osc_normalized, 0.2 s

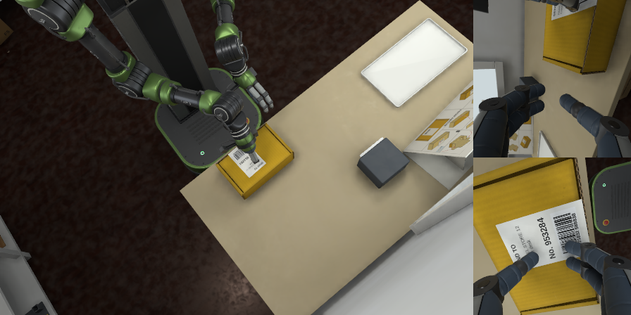R 522 -20 917, 4 0 -100, -99 12 -4, 33, tips 0 -26 146, 12 24 147, -12 25 147. L 442 116 964, 85 5 -53, -53 -3 -85, 18, tips 0 18 145, 12 -17 147, -12 -17 147. Base. Camera 1005 -177 2334, -33 7 -94, 59 80 -14

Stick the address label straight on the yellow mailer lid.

[0.001, 0.002, -0.062, 0.000, 0.000, 0.000, 0.47, 0.000, 0.000, 0.000, 0.000, 0.000, 0.000, 0.000, 0.000, 0.000, 0.000, 0.000, 0.000, 0.000, 0.000, 0.000, 0.71, 0.000, 0.000, 0.000, 0.000, 0.000, 0.000, 0.000, 0.000, 0.000, 0.000, 0.000, 0.000]
